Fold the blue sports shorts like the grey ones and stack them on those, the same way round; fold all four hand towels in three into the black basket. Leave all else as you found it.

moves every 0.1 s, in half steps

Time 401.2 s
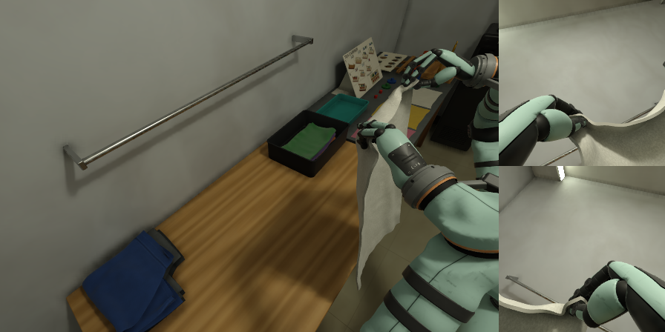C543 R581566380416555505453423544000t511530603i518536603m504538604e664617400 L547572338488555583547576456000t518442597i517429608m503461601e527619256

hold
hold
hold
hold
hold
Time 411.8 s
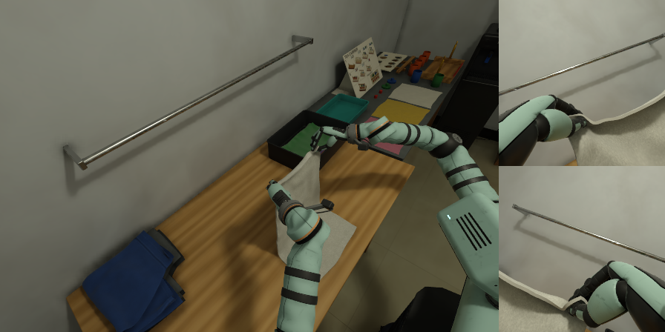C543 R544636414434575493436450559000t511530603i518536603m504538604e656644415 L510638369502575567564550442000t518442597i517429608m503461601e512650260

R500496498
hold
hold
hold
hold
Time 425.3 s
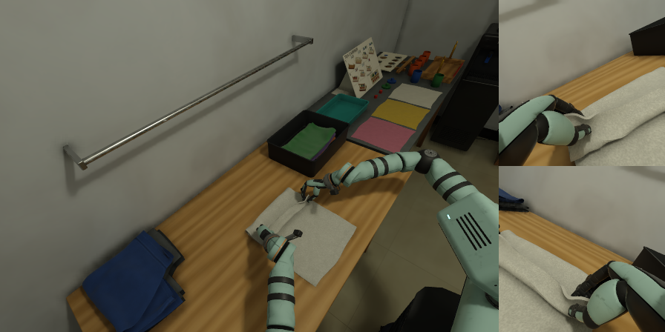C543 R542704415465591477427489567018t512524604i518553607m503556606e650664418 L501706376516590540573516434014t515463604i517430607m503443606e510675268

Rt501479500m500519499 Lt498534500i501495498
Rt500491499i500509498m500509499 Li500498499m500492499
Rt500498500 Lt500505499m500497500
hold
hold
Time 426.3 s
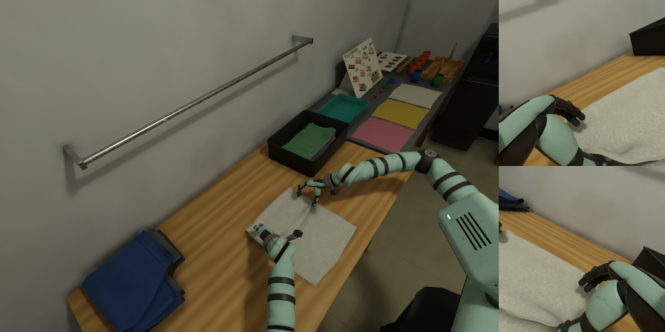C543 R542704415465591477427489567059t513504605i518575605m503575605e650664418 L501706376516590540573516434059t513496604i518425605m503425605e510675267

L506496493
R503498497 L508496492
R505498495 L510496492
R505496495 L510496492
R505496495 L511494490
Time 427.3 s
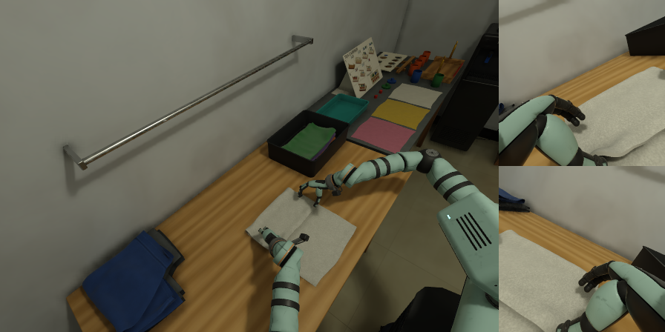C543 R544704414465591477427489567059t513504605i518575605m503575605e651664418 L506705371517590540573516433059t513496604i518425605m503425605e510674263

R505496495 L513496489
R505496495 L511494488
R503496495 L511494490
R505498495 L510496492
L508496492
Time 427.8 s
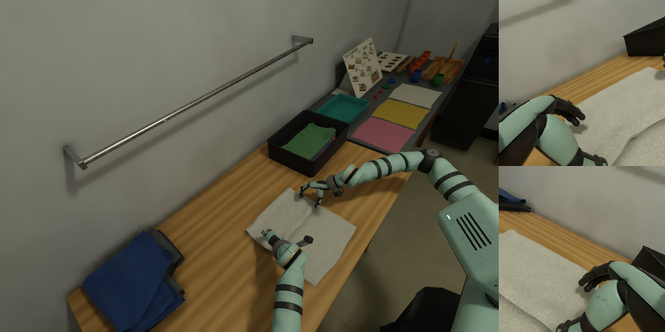C543 R545704413465591477427489567059t513504605i518575605m503575605e652664418 L508705369517590540573516433059t513496604i518425605m503425605e509673261

L508496492
R503496497
hold
hold
hold
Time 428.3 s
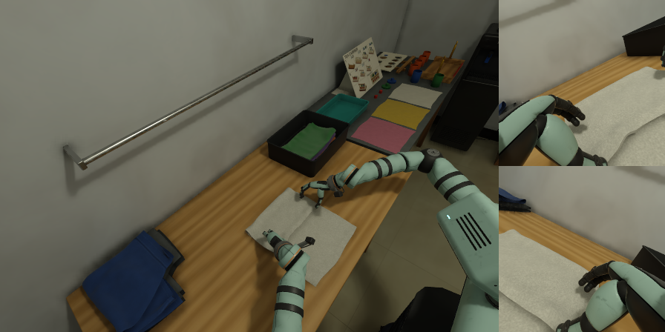C543 R545704413465591477427489567059t513504605i518575605m503575605e652664418 L510705368517590540573516433059t513496604i518425605m503425605e509673261

R508490494503498497500t500504499i500494500m500494500 L508490494498500501500t500493500i500506500m500506500
R516484486505496495500t500509499m500490500 L514482487495502503500m500510500
R524476477506496493500t500510500i500494501m500495500 L520476478492504506500i500506500m500505500
R530472471509494490500t500505500i500494500m500495500 L525472473488506507500t500495500i500505500m500505500
R536472466511492488500i500498500m500499500 L528470470485506509500t500497500i500502500m500501500
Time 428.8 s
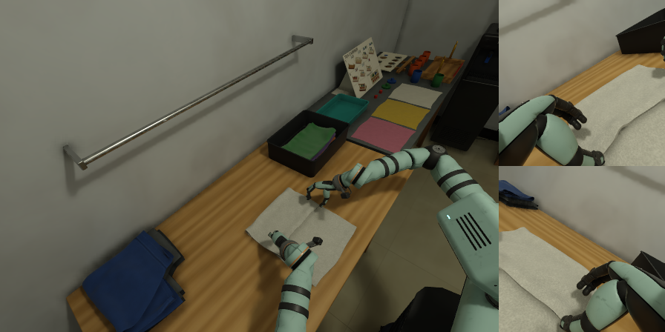C543 R550700409471594481424490564042t513513604i518568605m503567605e654660418 L513700364514593534570515431044t513489604i518432605m503433605e509668259

R538474464513492489500t501510498i500492499m500495499 L533474467485506511500t500487499i500508499m500505499
R540480465513492489500t500501500i500499500m500499500 L533480467485506511500t500498500i500502500m500502500
R540486465512494486500t500510499i500493499m500496499 L533484467485506509500t500491499i500506499m500504499
R539492462511494488500t499496501i500502501m500500501 L536492466485506509500t500504501i500498501m500499501
R541496461511494490500e505478495 L536498466487506509500
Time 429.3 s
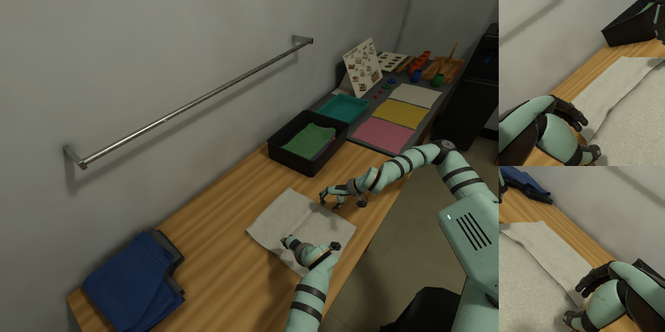C543 R561696399482598491419490558030t513519604i518562605m503563605e658654418 L522696355506598520565511425031t513481604i518438605m503437605e510661257

R543502460509496490500e507484498 L536502464490504508500
R545506460509498490500t500498500i500501500m500501500e506492500 L539506462490502508500t500502500
R545512462508498492500e504494499 L539510462490502508500
R543514461508498492500 L538514464490502508500
R539520462509498490500 L536520466488502505500
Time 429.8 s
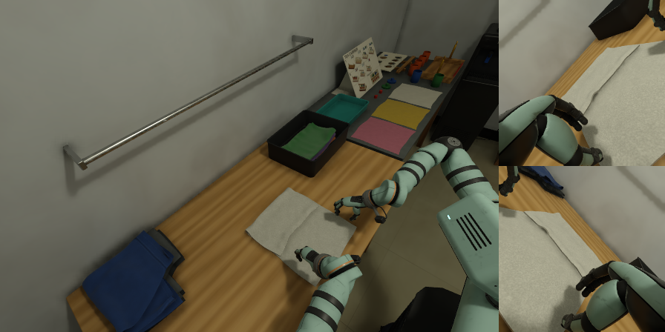C543 R574700388490600501417492555038t512514604i518565606m503565605e660650417 L533700343498599510562509422038t513486605i518435606m503435606e510659256

R533522467508498492500 L532520471490504506500
R527526474505498495500 L527526476493502504500
R521528481 L521530483
R514526487500500498500 L516526487
R509522490 L510520492
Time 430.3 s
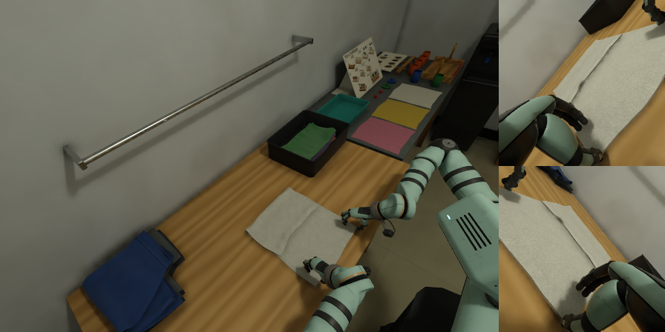C543 R580708383494600504416493554038t512514604i518565606m503565605e658652417 L538708338496600506561507421038t513486605i518435606m503435606e510661257

L505510495
R503500497
hold
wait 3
R500498500 L502498500
L500498500
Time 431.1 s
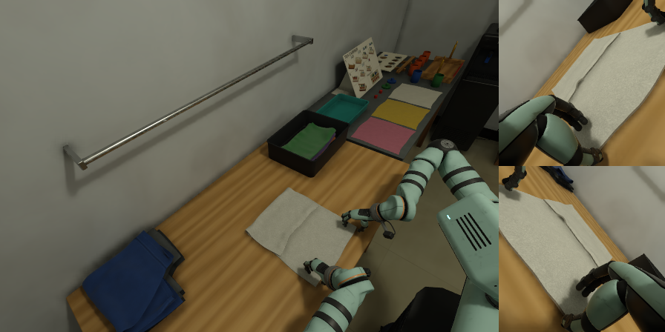C543 R580709382494600504416493554038t512514604i518565606m503565605e658653418 L539709338496600506561507421038t513486605i518435606m503435606e510662257

R500498500
hold
hold
R502502499 L502502499
R502506499 L502508499
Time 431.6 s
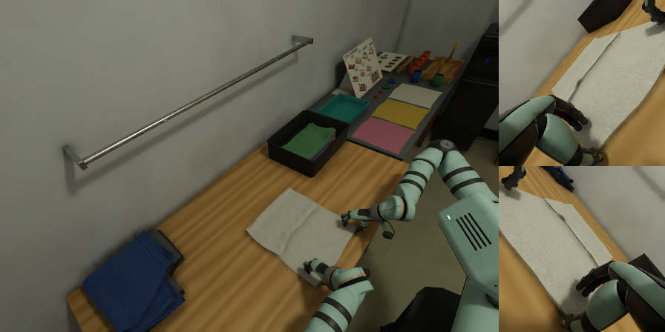C543 R580710383494600504416493554038t512514604i518565606m503565605e658654418 L539710338496600506561507421038t513486605i518435606m503435606e510662257

R502508499 L502508499
R503508497 L502508499
R503508497 L502508499
R502508499 L503508497
R500504498
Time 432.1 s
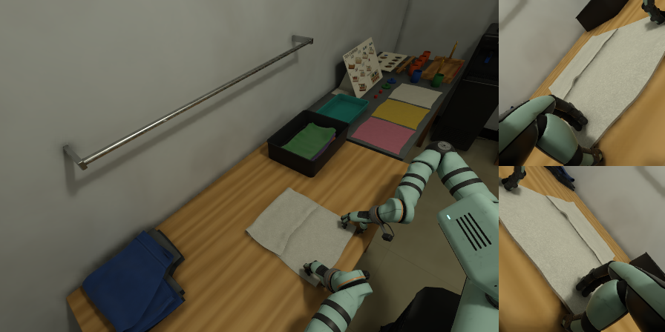C543 R581713382494600504416493553038t512515604i518565606m503565605e657656418 L539713338496600506561507421038t513486605i518435606m503435606e509664257

hold
hold
R500502500t501503500i500496500m500497500 L500498502t500497500i500504500m500504500
R498500501t501505500i500494500m500495500 L499498504t500495500i500506500m500506500
R498500501i500494500m500495500 L499498504t500495500i500506500m500506500
R498502501t501505500i500494500m500495500 L500498502t500495500i500507500m500506500
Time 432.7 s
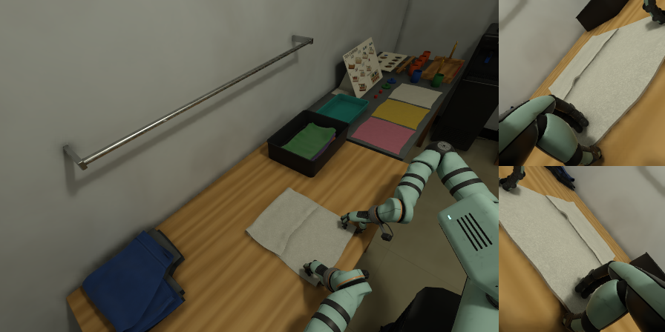C543 R580713383494600504416493554033t512516604i518561606m503562605e657656418 L538713338496600506561507421031t513483605i518439606m503439606e509664257

R498500501t500504500i500493500m500495500 L500498502t500495500i500507500m500506500
R497500503t500505500i500493500m500495500 L500498502i500507500m500506500
R497502503t500505500i500493499m500495500 L500498502t500495500i500507500m500506500
R498500501t500505500i500492499m500495500 L500498502t500495500i500508500m500506500
R500500502t500505500i500493499m500495500 L499498504i500508499m500506499
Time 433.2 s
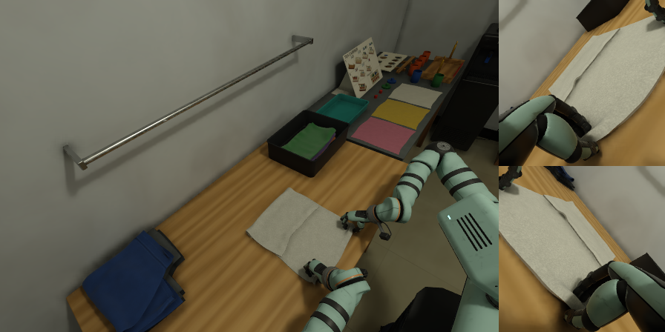C543 R579713383494600504416493554019t512522605i518552606m503554605e657656418 L538713339496600506561507421015t513476605i518449606m503448606e509665258

R498502501t500505500i500494500m500495500 L497500503t500495500i500509499m500506500
R498500501t500505500i500494500m500495500 Lt500495500i500508499m500506500
R500500502t500506500i500494500m500495500 L500498502t499494500i500507499m500505500
R498502501t500506500i500493499m500495500 L500500502t499494500i500507498m500506500
R498502501t500506500i500493498m500495500 L500500502m500506499
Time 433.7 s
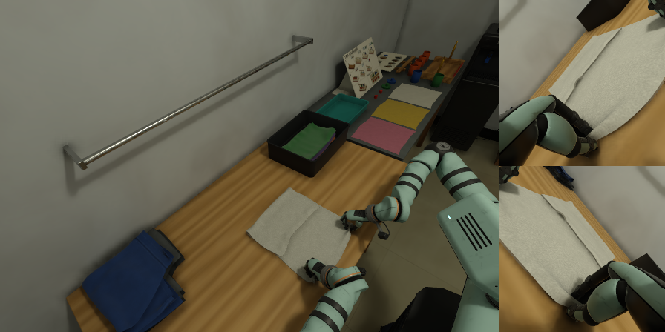C543 R578713384494600504416492554005t512528605i518545606m503546605e656656418 L537713340496600506561507421004t513472606i518457606m503455606e509665258

R498502501t500507499i500493498m500495500 L499500504t500496498m500506499
R498502501t500503499i499498500m500495500 L497500503t501482494i498510496m501505497
R498502501m500494500 Lt503471488i497517492m501508495
R498502501t501510497i499495498m500498499 L500500502t504462482i497522488m501511494
Rt502523492i498488495m501495497 L500500502m501511494
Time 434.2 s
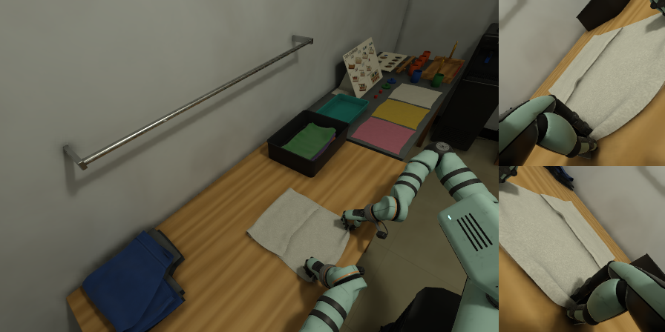C543 R577712385494600504416493554002t512526606i518541605m503541606e656656418 L536713341496600506561507421001t513472606i518459605m504458605e509665258

Rt504534486i498482491m501493495
Rt505537482i498480489m501491494
Ri500479489
L500500500
hold
hold
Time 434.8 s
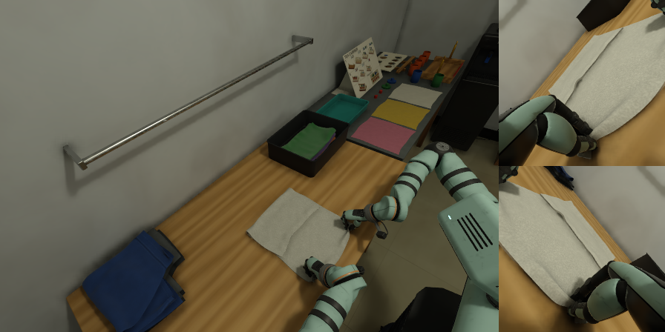C543 R577713385494600504416493554000t512529605i518542605m502541605e656656418 L536713341496600506561507421001t513472606i518459605m503458606e509665259

R500490500 L500488500
R498478501 L498476501
R495464505 L495462505
R492452508 L494452507
R486446513500500500500 L489450512
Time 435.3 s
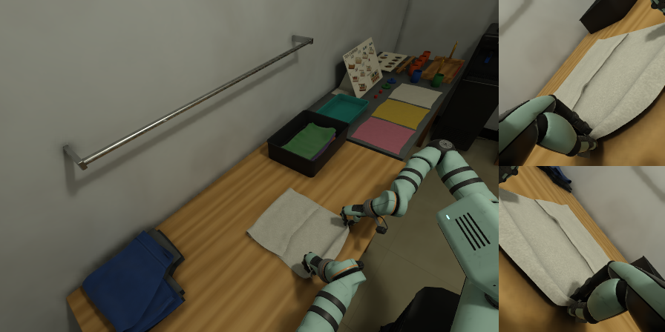C543 R575706386494600504416493554000t512529605i518542605m502541605e657653417 L535706343496600506561507421001t513472606i518459605m503458606e510661258

R481448518499500498500 L481452516498500500500
R475452525 L476454523496500499500
R470454529499500498500 L472458528497500497500e504484517
R467460531499500496500 L470464529e504486517
R465466532499500496500 L468470529498500500500
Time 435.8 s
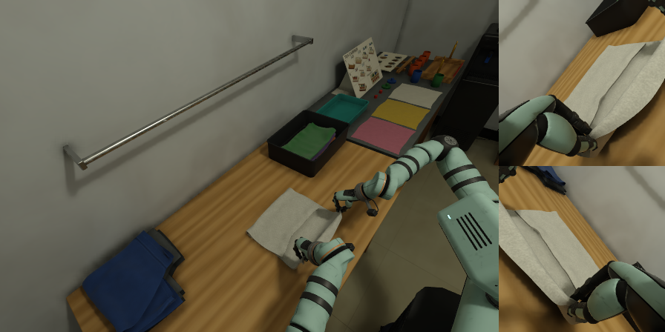C543 R568693393497600502416496554000t512529605i518542605m502541605e655648416 L528694349498600503561504421001t513472606i518459605m503458606e511655261

R462472536497500495500 L463474532495500497500
R461474538497500497500 L462476536495500497500
R459480539497500497500 L462480536497500497500
R459484539497500495500 L462484536497500497500
R459492539497500495500 L460492535495500497500
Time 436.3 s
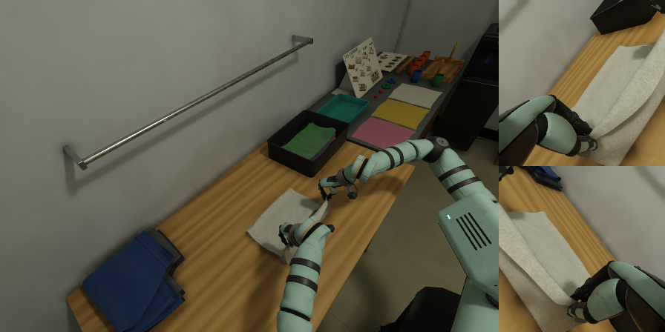C543 R556688404503600498416503553000t512529605i518542605m502541604e647648415 L517689359502600498561497421001t513472606i518459605m503458606e512654269

R459502539497500495500 L460502535495500497500
R459512539497500495500 L461510538497500497500
R459518539499500496500 L461516538497500497500
R462522536499500496500 L462520534497500497500
R464526534497500495500e450522485 L465522530496500499500
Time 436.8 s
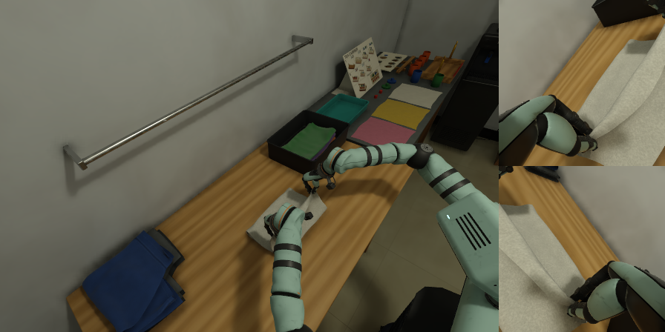C543 R545691415508600495416510553000t512529605i518541605m502541604e635652412 L505693370507600493561490421001t513472606i518459605m503458606e513658280

R465528532497500495500e455522482 L468526529494500499500
R468532529499500496500 L470530527495500497500
R473538526499502496500 L475534525497500497500
R478538523499502496500 L478532521497500497500
R483530516499500498500 L484526514
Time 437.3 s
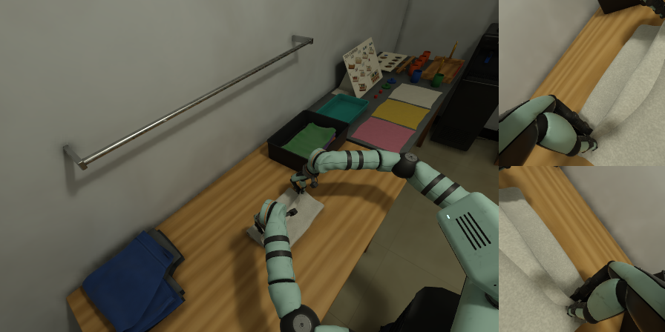C543 R536701423514599491417516553000t512529605i518541605m502541604e624658407 L497701377511599487560484422001t513472606i518459605m503458606e517663291

R491520510 L490518508498500500500
R499510504 L497508503
hold
R502496499500500498500
R502496499
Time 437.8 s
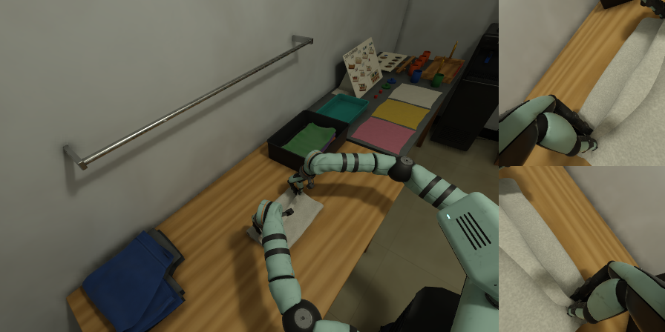C543 R534704425515598491417517553000t512529605i518541605m502541604e621660406 L496704379511598486560483422001t513472606i518459605m503458606e518665293

hold
hold
hold
hold
R505496497 L503494497
hold
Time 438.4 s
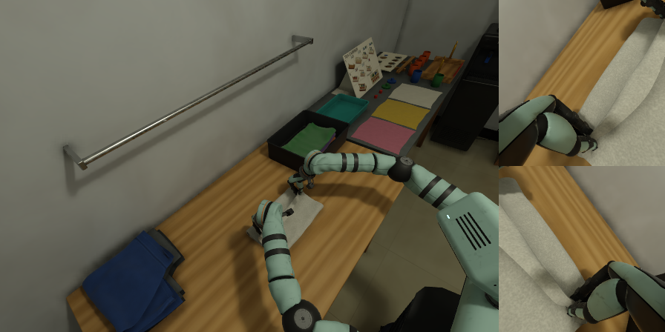C543 R534704425515598491417518553000t512529605i518541605m502541604e622660406 L496704379511599487560483422001t513472606i518459605m503458606e518665293

hold
R502496499
hold
R502496499t504531486i498483491m502494497 L500498498t503468485i498517491m501507495
R500496500t502510496i500502500m501508501 L498496500t501489495i500498499m500492499
R498496501501500502500t501484500i500524501m500524502 L498496501t500514499i500476501m500476501
R497496503t501475500i500528501m500526501 L500496502501500502500t500524499i500473500m501474500
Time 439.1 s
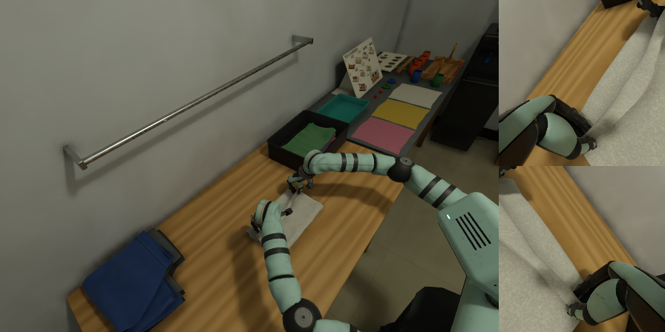C543 R534704426514599491417517553017t513525605i518554607m502556606e621660406 L495704379511599487560483422017t513475605i518446606m503444606e518665294

R499496504501500502500t501472499i499525499m502521500 L500496502503500503500t500528499i499475499m501479500
R498496501503500505500t500485499i500515498m502514499 L498496501505500503500t500516500i500485499m501487499
R498498500503500505500t500495499m501507499 L498498501505500503500t500506499
R500498502503500505500i500503500 L498498501503500503500i500497500m500497500
R500496502503500505500 L498496501503500503500t500499500
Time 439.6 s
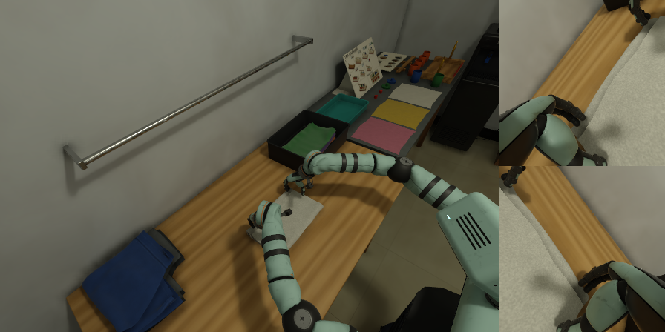C543 R532704427510599494416512553057t513505604i518574605m503574605e621661406 L493704380508599490560488421057t513496604i518426605m504426605e518665293

R498496501503500505500 L500496502503500503500
R498496501 L498496501503500503500
R500496500501500502500 L498496501503500503500
R500496500503500505500 L500496500505500503500
R500494502503500505500 L500494500
